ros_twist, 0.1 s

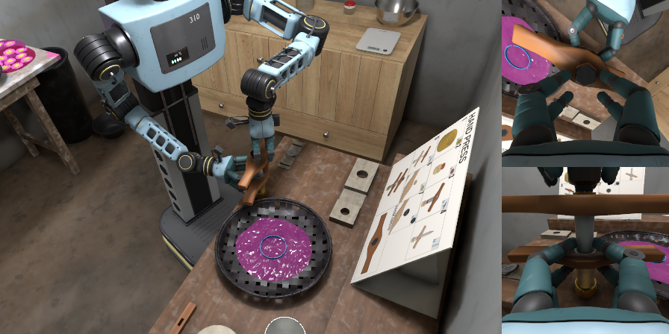R 411 -30 887, 88 48 0, 48 -88 0, 16, tips 18 -17 130, 19 15 129, -19 20 130, -19 -20 130. L 426 -13 984, -1 -2 -100, -80 60 0, 38, tips 18 27 131, 19 -27 131, -19 -27 131, -19 27 131. Base. Camera 1025 -522 1745, -55 42 -72, 67 74 -8

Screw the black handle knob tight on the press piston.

right_twist: {linear: {x: 0.000, y: 0.000, z: 0.000}, angular: {x: 0.00, y: 0.00, z: 0.00}}
right_gripper: {position: 0.001}
right_thumb: {thumb_x: 0.000, thumb_y: 0.000, thumb_z: 0.000}
right_index: {index_x: 0.000, index_y: 0.000, index_z: 0.000}
right_middle: {middle_x: 0.000, middle_y: 0.000, middle_z: 0.000}
right_ring: {ring_x: 0.000, ring_y: 0.000, ring_z: 0.000}
left_twist: {linear: {x: -0.036, y: 0.002, z: 0.002}, angular: {x: 0.00, y: 0.00, z: 2.08}}
left_gripper: {position: 0.038}
left_thumb: {thumb_x: 0.000, thumb_y: 0.000, thumb_z: 0.000}
left_index: {index_x: 0.000, index_y: 0.000, index_z: 0.000}
left_middle: {middle_x: 0.000, middle_y: 0.000, middle_z: 0.000}
left_ring: {ring_x: 0.000, ring_y: 0.000, ring_z: 0.000}
cmd_vel: {linear: {x: 0.000, y: 0.000}, angular: {z: 0.00}}
